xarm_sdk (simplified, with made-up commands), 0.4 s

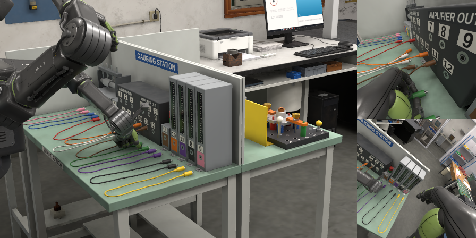R 302 -168 440, 0 0 -100, 100 0 0, 96, tips 15 -12 123, 21 106 124, 4 106 125, -13 107 122, -28 104 102. L 573 117 -2, 51 5 -86, 0 -100 -6, 2, tips 18 -34 106, 18 -59 107, 7 -43 74, -10 -40 65, -21 -39 59. Base. Camera -267 -1538 710, 50 81 -31, 85 -53 -3
right.set_servo_cartesian([301.7, -168.1, 440.0, -179.9, 0.0, 90.0])
right.set_gripper_position(850)
right.move_thumb(15.0, -12.0, 123.1)
right.move_index(21.1, 105.6, 124.2)
right.move_middle(4.0, 106.3, 125.3)
right.move_ring(-12.5, 106.7, 121.6)
right.move_little(-28.1, 104.4, 102.2)
left.set_servo_cartesian([572.9, 117.4, -2.4, -175.8, -30.5, -2.3])
left.set_gripper_position(16)
left.move_thumb(17.5, -34.3, 105.7)
left.move_index(18.2, -59.2, 107.4)
left.move_middle(6.6, -43.1, 73.6)
left.move_ring(-9.6, -40.1, 65.3)
left.move_little(-21.3, -39.1, 58.9)
base.move(0.0, 0.0, 0.0)

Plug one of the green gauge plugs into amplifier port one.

right.set_servo_cartesian([302.2, -168.1, 439.9, -179.9, 0.1, 90.0])
left.set_servo_cartesian([564.0, 121.8, 34.2, -175.8, -30.5, -2.3])
left.set_gripper_position(0)
left.move_thumb(18.5, -40.0, 103.4)
left.move_index(19.3, -53.4, 105.3)
left.move_middle(6.6, -43.1, 68.3)
left.move_ring(-9.5, -40.0, 60.1)
left.move_little(-20.0, -39.1, 54.8)
base.move(0.1, 0.0, 0.0)
